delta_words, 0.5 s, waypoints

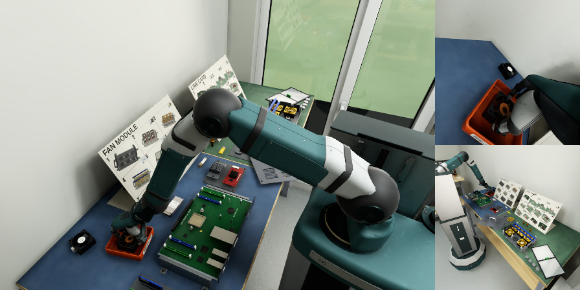R -284 813 544, -1 100 1, -97 -1 26, 36, tips 15 12 124, 15 81 125, 6 45 62. Base. Camera 832, 0 62 79, 100 0 0

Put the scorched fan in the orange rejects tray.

R right 0 open 6t500495500i500505500m500500500 B500500500
